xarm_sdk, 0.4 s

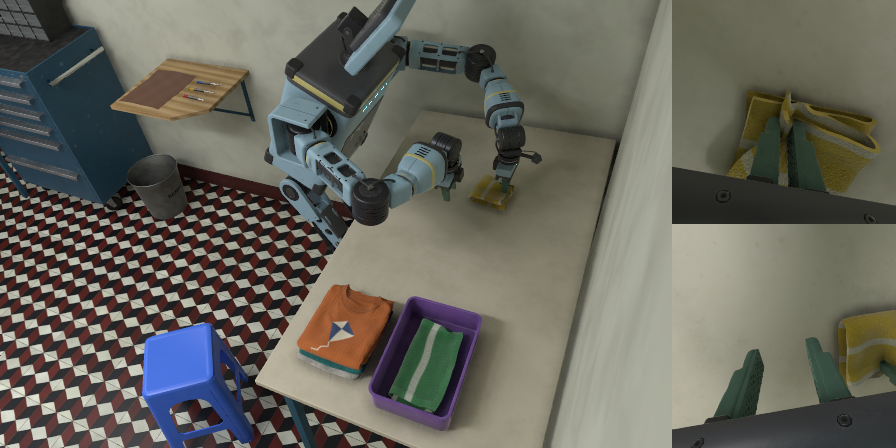R 442 -73 903, 0 17 -99, -3 98 17, 40. L 567 109 809, -1 0 -100, 3 -100 0, 9. Base. Camera 926 -1304 2118, -43 56 -70, 86 50 -13
right.set_servo_cartesian([442.1, -73.1, 903.5, 170.1, 0.2, -178.5])
right.set_gripper_position(310)
left.set_servo_cartesian([567.1, 108.9, 808.9, 179.8, 0.3, 1.6])
left.set_gripper_position(68)
base.move(0.0, 0.0, 0.0)

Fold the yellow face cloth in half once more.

right.set_servo_cartesian([442.3, -73.0, 902.9, 170.2, 0.2, -178.9])
left.set_servo_cartesian([567.0, 108.9, 810.8, 180.1, -0.6, 1.6])
left.set_gripper_position(52)
